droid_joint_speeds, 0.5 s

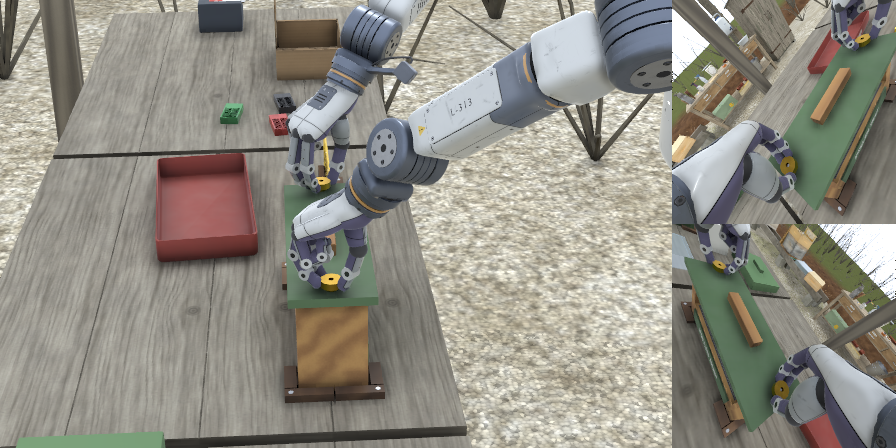R joints 114 39 -128 99 86 -31 31, 608 -144 165, 0 0 -100, 84 54 0, 20, tips 16 29 124, 24 64 125, 6 64 125, -10 42 56, -22 42 51. L joints 125 30 -147 99 93 -18 37, 614 149 165, 1 -1 -100, -87 49 -1, 19, tips 14 -29 123, 24 -64 125, 7 -62 125, -10 -42 56, -22 -42 51. Torso joints 726. Base. Camera 679 1349 850, -5 -89 -45, -100 7 -1

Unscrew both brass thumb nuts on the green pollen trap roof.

[-0.60, 0.10, 0.84, -0.47, 0.93, -0.62, -2.13, 0.95, -0.002, -0.010, 0.006, 0.000, 0.007, 0.002, 0.000, 0.007, 0.004, 0.000, 0.000, 0.000, -0.001, 0.000, -0.002, -0.26, 0.06, 0.52, 0.12, -0.83, -1.11, 1.58, 0.96, 0.000, 0.000, 0.000, 0.000, 0.000, 0.000, 0.000, 0.000, 0.000, 0.000, 0.000, 0.000, 0.000, 0.000, 0.000, -0.001, 0.000, 0.000, 0.000]
